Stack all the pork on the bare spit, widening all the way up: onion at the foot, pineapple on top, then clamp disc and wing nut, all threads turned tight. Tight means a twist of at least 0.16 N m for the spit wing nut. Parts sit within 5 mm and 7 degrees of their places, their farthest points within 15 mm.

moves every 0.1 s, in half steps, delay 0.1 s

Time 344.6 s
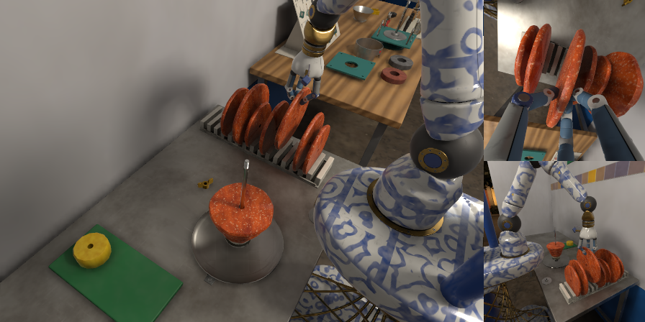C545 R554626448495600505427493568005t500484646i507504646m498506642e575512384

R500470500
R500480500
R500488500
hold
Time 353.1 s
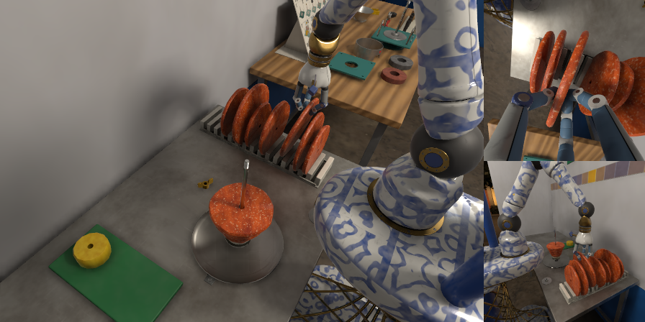C545 R561633444501600500428501570005t500483647i507505646m498506642e572513387

R486504507502500502500
R484504509503500505500
R484504509505500505500
R484502511507500505500
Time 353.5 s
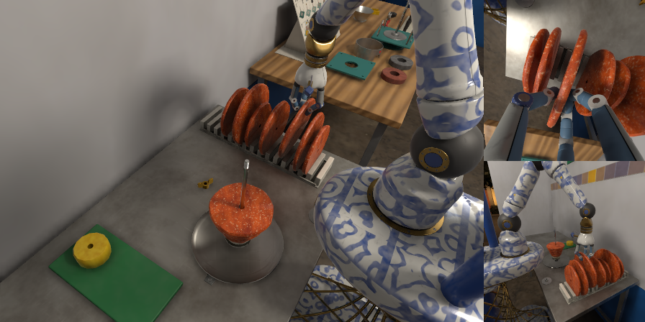C545 R558634445499600501428499570005t500484646i507504646m498506642e571515388

R486502509505500505500
R491500506503500505500
R495498503
R498496500502500502500
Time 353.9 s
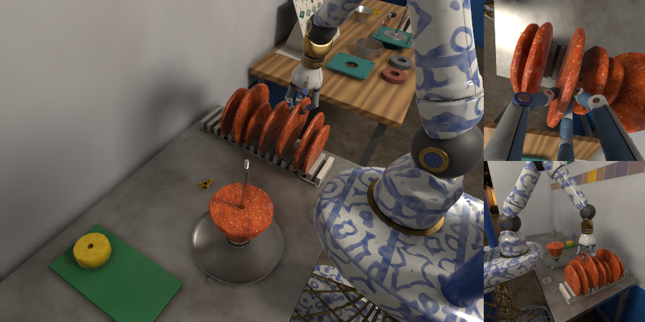C545 R555635447496600504428494570005t500484646i507504646m498506642e571515389

hold
hold
R500504500t500526484i468481470m521482479
R500510500t500530480i465480464m524480474
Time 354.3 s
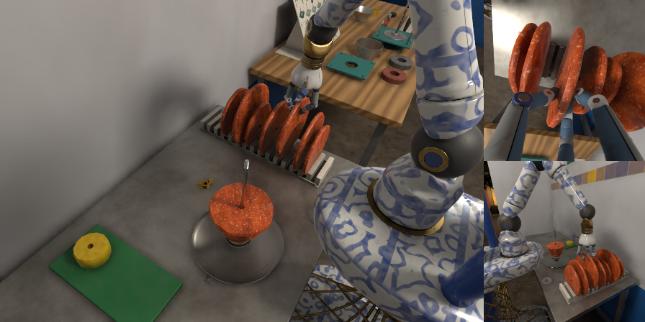C545 R555635447496600505428494570005t500484646i507505646m498507642e571515389

R500518500i464479463m525480473
R500524500t500523486i471483474m520484481
R500520500t500508496i489493493m507494494
R500510500t500499500i501500500m499500500
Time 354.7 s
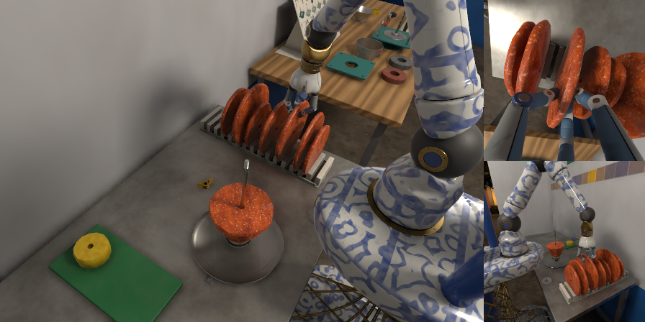C545 R555639447496600505429494570004t500485645i507505646m499507642e570517391

Rt500498500
Rt500498500i501500499m498500500
R500500500t500499500i501501499m498500500
Rt500495500i505503499m492503501
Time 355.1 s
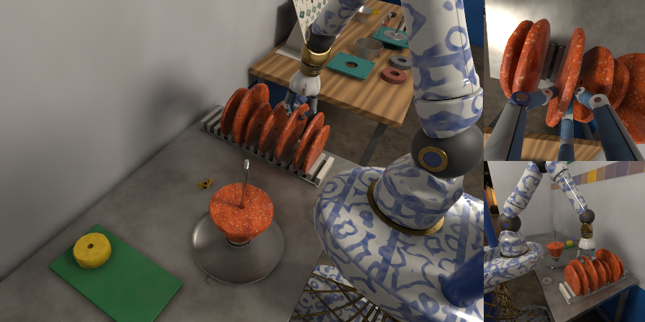C545 R555641447495600505428493570010t500481646i510506647m497508642e570517392

Rt500494500i509505500m489503503
Rt500494500m487502503
Rt500499500
Rt500502500m494500502
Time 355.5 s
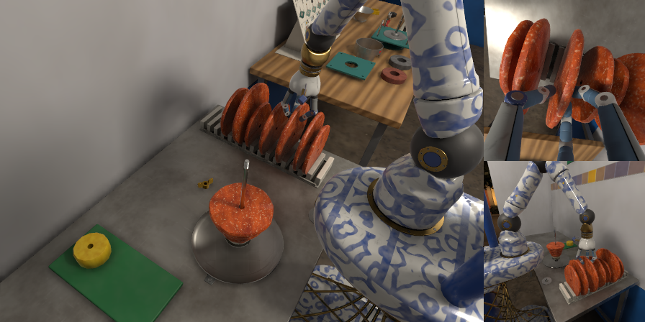C545 R555641447495600505428493570024t500475646i517510646m487511645e570517392

Rt500503500
hold
hold
hold
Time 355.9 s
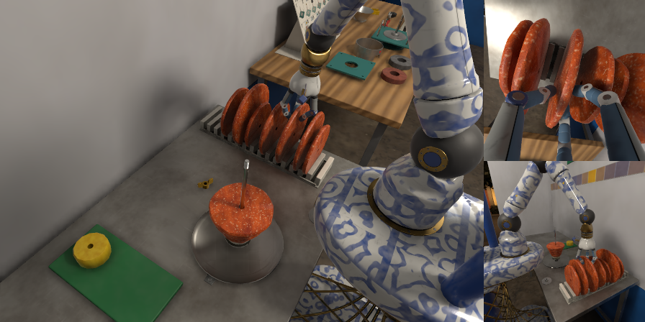C545 R555641447495600505428493570028t500477646i519511647m482511646e570517392

hold
R500492500
R500484500
R500472500
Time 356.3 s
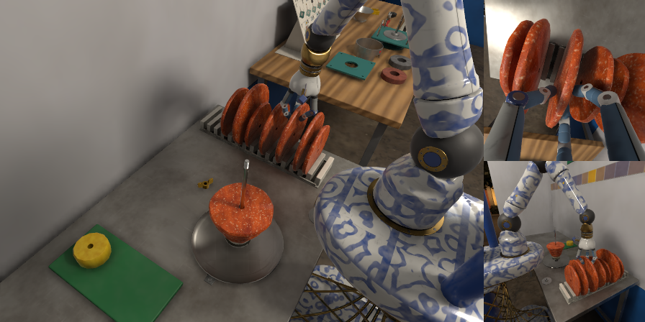C545 R555640447495600505429493570028t500478646i519511647m481511647e570517392

R500460502
R493444505500498500500
R482432509502496502500t500501500i499500500
R468432520504492503500t500502499i495497498m504498498
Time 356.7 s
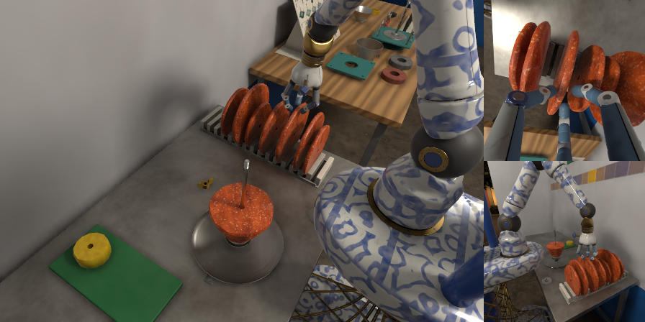C545 R554632448495600505428493569028t500478646i519511647m481511647e572514388

R451440529503490505500t500501500i499500500m501500500
R437458541503488505500t500502500i496498499m504498499
R430474547503486505500t500505498i494496497m506496497
R427496549505486507500t500500501i502501501m499501501
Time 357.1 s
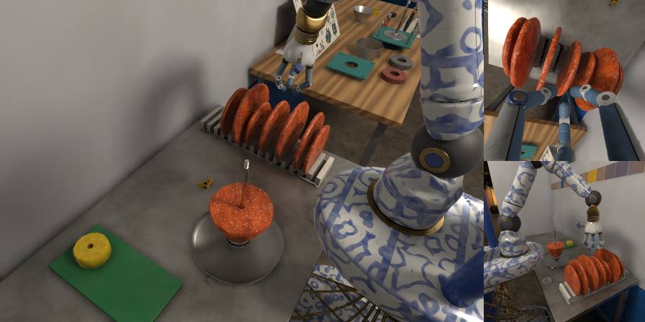C545 R545620454492599507424489564024t500479646i517510646m483510646e573513386

R432512544505486507500
R446522534505490507500i505503502
R461524523505492505500e476524520
R479518512m499500500
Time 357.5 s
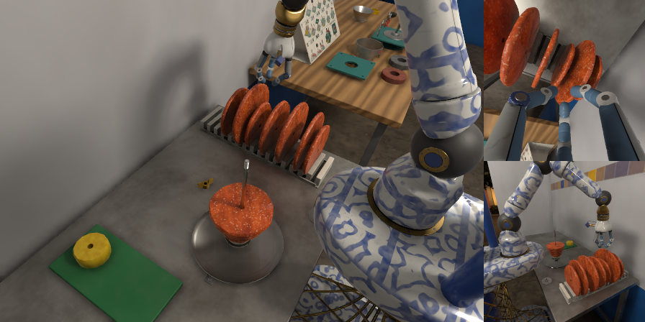C545 R531621463488599508419485556024t500479647i518510647m483510647e567519393

R491512504502498502500m499500500
hold
hold
hold
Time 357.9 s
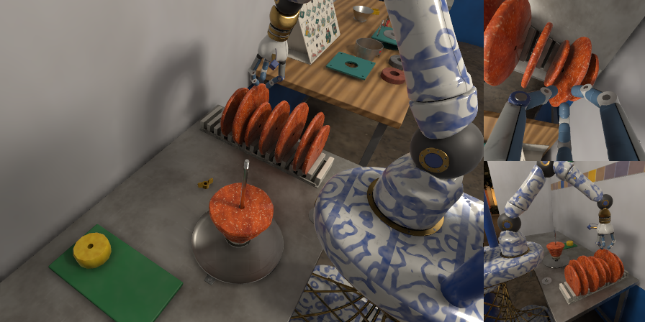C545 R528624465486599510418483554026t500479647i518511647m482511647e564521394

hold
hold
R500506500
R500512500
R502524500
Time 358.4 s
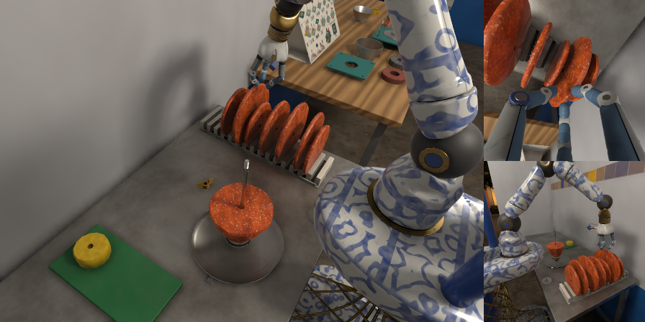C545 R528625465486598510418483554026t500479647i518511647m482511647e564521394

R502534500
R502544500
R500552500
R500554500
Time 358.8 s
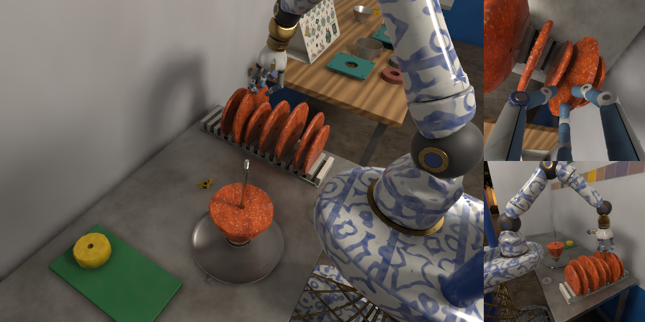C545 R529633465486599510418483554026t500479647i518511647m482511647e563524397

R502554500
R500554500
R500554500
R500550500
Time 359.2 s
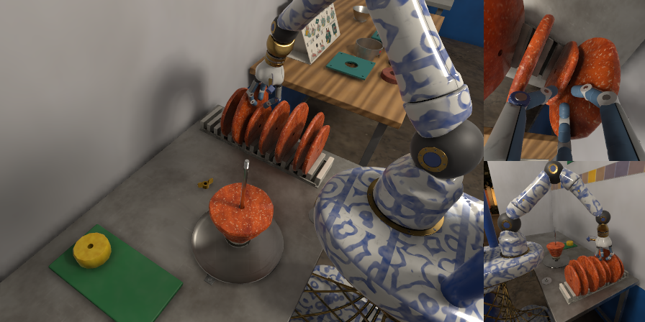C545 R529644465486599510418483554026t500479647i518510647m482511647e561528402

R500546500
R500534498
R500524500
R500514500
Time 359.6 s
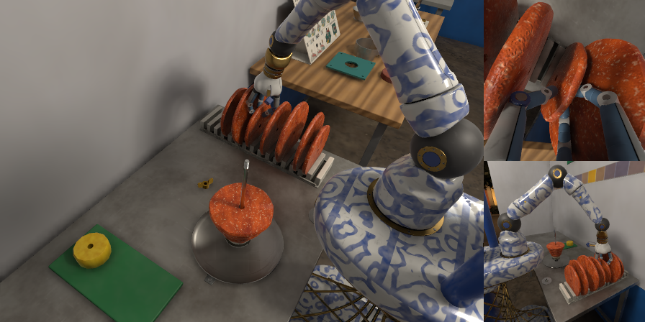C545 R529653465486599510418483554026t500480647i518510647m482510647e559533405

R500506500
hold
Rt500503500i497499500m503499500
Rt500506500i495498500m505498500
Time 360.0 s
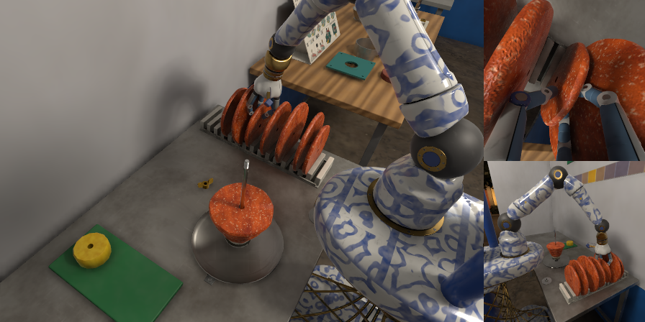C545 R529654465486599510418483554025t500480647i518510647m482510647e559534406

Rm505497500
Ri495497500m505497500
Rt500500499i495497499m505496499
Ri494496499m506496499
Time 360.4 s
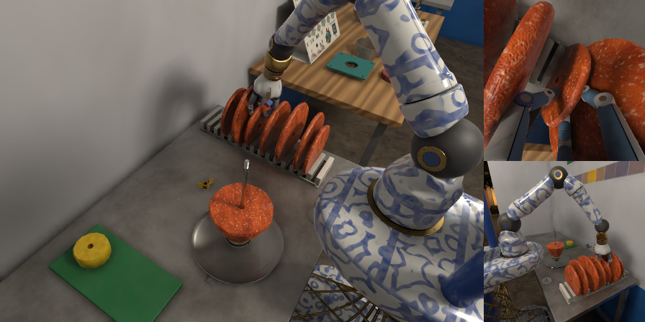C545 R529654465486599510418483554017t500483648i514509647m486509648e559534406

Ri499499499m506496499
Rm505496499
Rt500505498i495496497m506496497
Rt500515493i483489490m516490489
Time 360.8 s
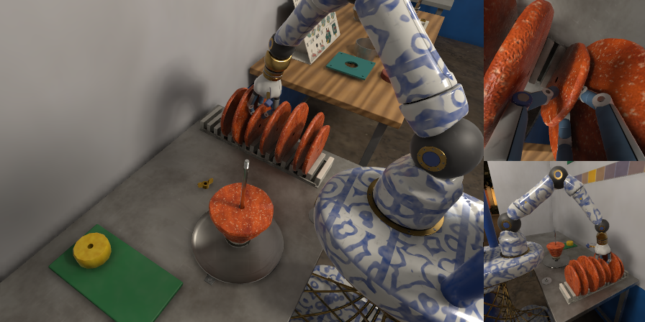C545 R529654465486599510418483554014t500482647i512508647m490507648e559534406

Rt500523488i473484481m525484479
Rt500525485i473483478m526483477
hold
Ri476484480m524484479
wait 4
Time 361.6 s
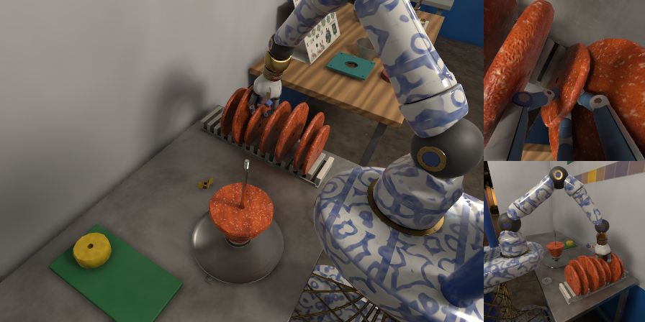C545 R529654465486599510418483554005t500484646i506506644m495506645e559534406

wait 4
R500496500
hold
hold
hold
R500492500
R500486500
R500474500
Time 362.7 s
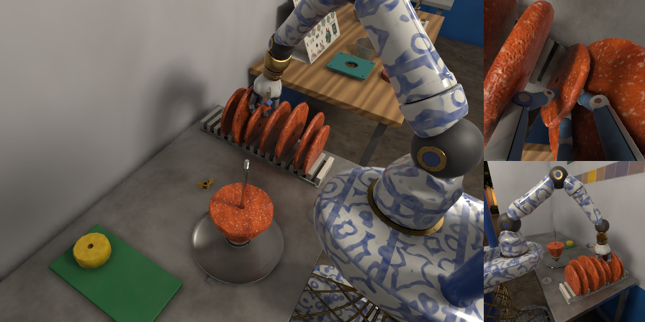C545 R529654465486599510418483554005t500484646i506506644m495506645e559534406

R500464500
R500450500
R499442496
R491432486
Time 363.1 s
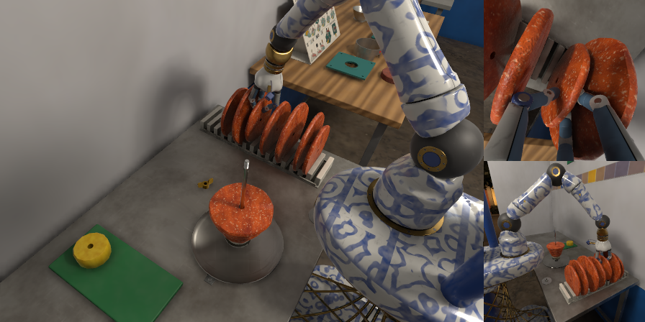C545 R529647465486599510418483554005t500484646i506506644m495506645e560530403

R481426472
R469420451
R458418433
R450418421
